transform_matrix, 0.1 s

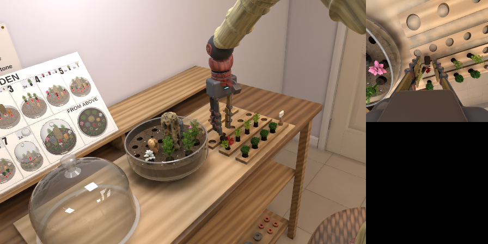R 490 -439 90, 0 0 -100, -60 -80 0, 33. Camera 223 422 644, 38 -77 -51, -92 -39 -9
matrix: 0.798 -0.602 0.002 0.490 -0.602 -0.798 0.004 -0.439 -0.001 -0.005 -1.000 0.090; gripper: 0.033

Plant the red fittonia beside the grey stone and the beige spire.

matrix: 0.797 -0.604 0.002 0.490 -0.604 -0.797 0.004 -0.440 -0.001 -0.004 -1.000 0.087
